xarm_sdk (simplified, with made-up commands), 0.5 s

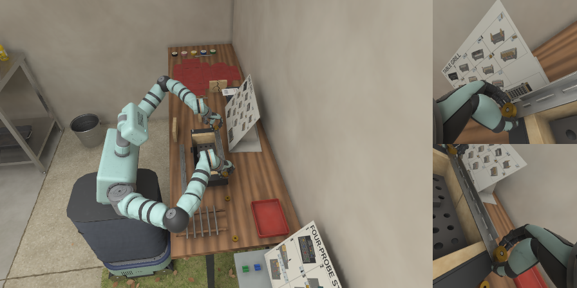R 575 -110 992, 0 -1 -100, 92 40 -1, 30, tips 12 18 104, 20 60 105, 6 61 106. L 574 229 992, 0 -1 -100, -92 -40 1, 29, tips 12 -18 105, 20 -60 105, 5 -61 105. Base. Camera 432 -904 2026, 9 69 -72, 99 -13 0
right.set_servo_cartesian([575.2, -110.2, 992.4, -179.6, 0.6, 113.4])
right.set_gripper_position(317)
right.move_thumb(12.4, 17.6, 104.3)
right.move_index(20.4, 60.0, 105.2)
right.move_middle(5.6, 60.5, 105.5)
left.set_servo_cartesian([574.2, 228.6, 992.3, 179.6, -0.7, -66.6])
left.set_gripper_position(309)
left.move_thumb(12.4, -18.5, 104.8)
left.move_index(19.6, -60.0, 105.3)
left.move_middle(4.8, -60.8, 105.3)
base.move(0.0, 0.0, 0.0)

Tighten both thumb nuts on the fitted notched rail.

right.set_servo_cartesian([576.3, -111.6, 992.5, -179.8, 0.1, 160.1])
right.set_gripper_position(235)
right.move_thumb(12.4, 22.6, 104.3)
right.move_index(19.5, 60.1, 105.2)
right.move_middle(5.6, 55.5, 105.5)
left.set_servo_cartesian([574.8, 228.3, 993.7, 179.9, -0.1, -20.1])
left.set_gripper_position(99)
left.move_thumb(13.5, -27.0, 102.8)
left.move_index(19.6, -56.6, 104.3)
left.move_middle(5.0, -56.4, 104.3)
base.move(-0.1, 0.0, 0.0)
